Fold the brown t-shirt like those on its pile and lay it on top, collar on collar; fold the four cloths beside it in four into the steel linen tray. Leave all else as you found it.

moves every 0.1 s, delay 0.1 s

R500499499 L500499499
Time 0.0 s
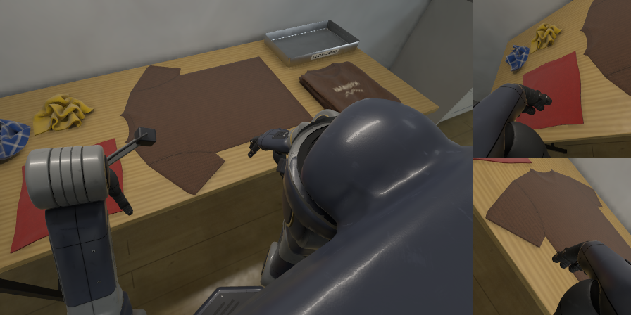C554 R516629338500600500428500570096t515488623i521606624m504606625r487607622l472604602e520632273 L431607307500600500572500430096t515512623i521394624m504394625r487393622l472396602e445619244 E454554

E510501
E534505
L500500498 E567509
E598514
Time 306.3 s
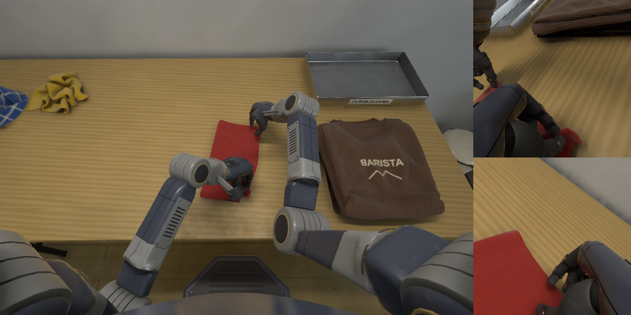C560 R510660370477597493469499595018t515523624i515570625m507544574r490540566l479539560e527622273 L501660316518597484433500426000t517461623i516446625m506455563r490457556l478459551e439630240 E500560

R504502496501514501500
R503503496501515501500e497505485
R503503496501514500500
R503502496501512500500
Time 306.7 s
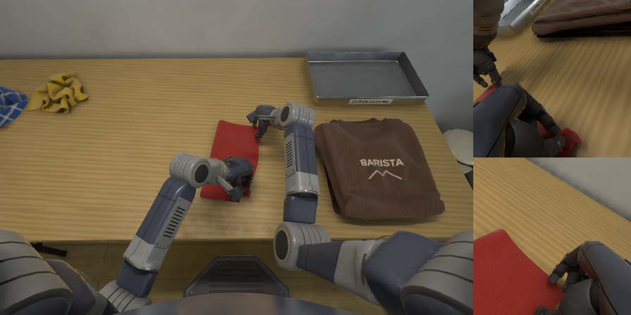C560 R512662369475597500490498600020t515523624i515571625m507544574r490540566l479539560e527624266 L501660316518597484433500426000t517461623i516446625m506455563r490457556l478459551e439630240 E500560

R503501497501511500500
R502502497501508500500
R501501498500505500500
hold
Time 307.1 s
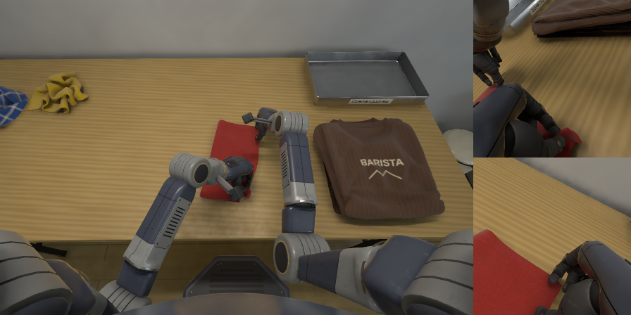C560 R513662369475597504505497600020t515523624i515571625m507544574r490540566l479539560e527625263 L501659316518597484433500426000t517461623i516446625m506455563r490457556l478459551e439630240 E500560

hold
hold
R500502499
R500505498
R500507498
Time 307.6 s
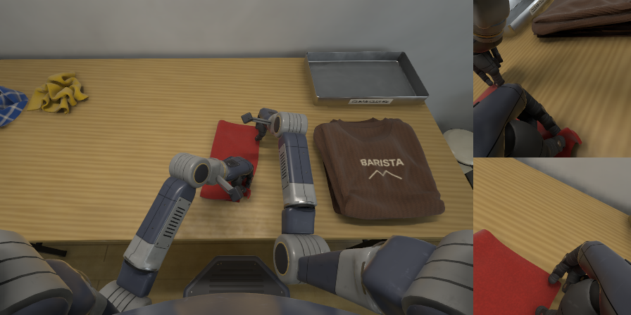C560 R513663368475597504506497600020t515523624i515571625m507544574r490540566l479539560e527625263 L501660316518597484433500426000t517461623i516446625m506455563r490457556l478459551e439630240 E500560

R500507499
R500506500
R500506499
hold
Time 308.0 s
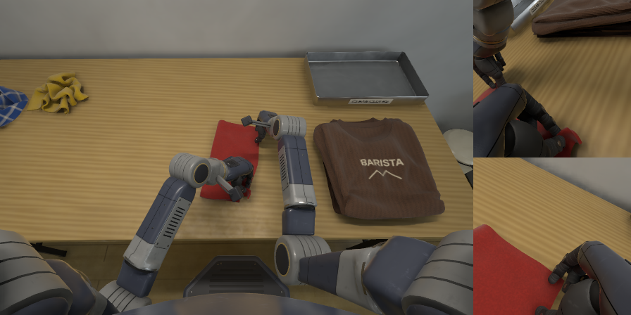C560 R513666369475597504506497600020t515522624i515570625m507544574r490540566l479539560e527626263 L501659316518597484433501426000t517461623i516446625m506455563r490457556l478459551e439630240 E500560

hold
R500505499
hold
Rt500505500i500497500
Ri500496500
hold
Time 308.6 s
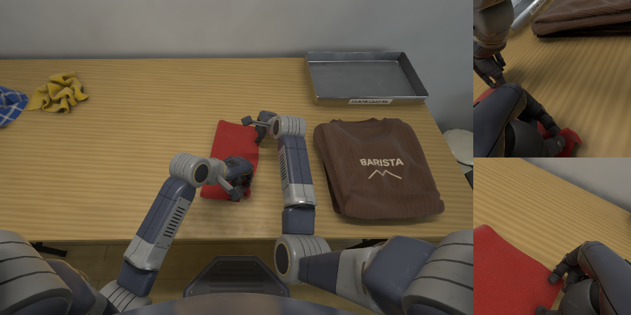C560 R513666369475597504506497600019t515523624i515570625m507544574r490540566l479539560e527626263 L501660317518597484433501426000t517461623i516446625m506455563r490457556l478459551e439630240 E500560

Rt500505500i500496500
Rt499505500i500496500
Rt499500500i500495500
Ri500495500
